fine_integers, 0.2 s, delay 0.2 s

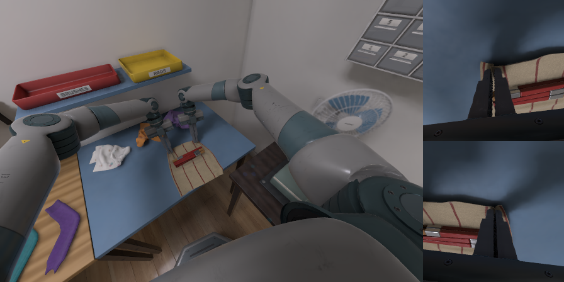R 665 -152 27, -33 3 -94, 5 -100 -5, 2. L 643 1 28, -32 -9 -94, 14 -99 5, 5. Base. Head -23 49. Camera 129 -31 650, 60 -25 -76, -38 -92 0
66454,-15198,2660,-30613,-943,5157,187,64328,123,2757,30227,2033,-5087,496,0,0,0,-3948,8578

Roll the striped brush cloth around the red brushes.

69195,-14825,2796,-30766,-1226,3381,0,66648,449,2922,30326,2422,-3377,654,-1,-1,-6,-3948,8578
